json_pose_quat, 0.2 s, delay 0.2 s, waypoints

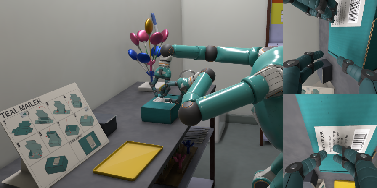R 619 -11 107, 12 32 -94, -99 6 -11, 12, tips 0 -15 145, 12 14 147, -12 14 147. L 551 91 135, 88 -6 -47, -47 3 -88, 27, tips 0 23 146, 12 -21 147, -12 -21 147. Base. Camera 78 1544 593, 37 -89 -28, -93 -37 -6
{"right": {"position": [0.619, -0.011, 0.107], "rotation": [0.158, -0.680, 0.712, 0.077], "gripper": 0.012, "thumb": [0.000, -0.015, 0.145], "index": [0.012, 0.014, 0.147], "middle": [-0.012, 0.014, 0.147]}, "left": {"position": [0.551, 0.091, 0.135], "rotation": [0.350, -0.585, 0.627, -0.378], "gripper": 0.027, "thumb": [0.000, 0.023, 0.146], "index": [0.012, -0.021, 0.147], "middle": [-0.012, -0.021, 0.147]}, "base": [0.000, 0.000, 0.000]}

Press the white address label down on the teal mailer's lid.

{"right": {"position": [0.603, -0.010, 0.097], "rotation": [0.157, -0.680, 0.711, 0.081], "thumb": [0.000, -0.015, 0.146]}, "left": {"position": [0.574, 0.168, 0.146], "rotation": [0.354, -0.585, 0.625, -0.377], "gripper": 0.038, "thumb": [0.000, 0.029, 0.146], "index": [0.012, -0.028, 0.147], "middle": [-0.012, -0.028, 0.147]}}
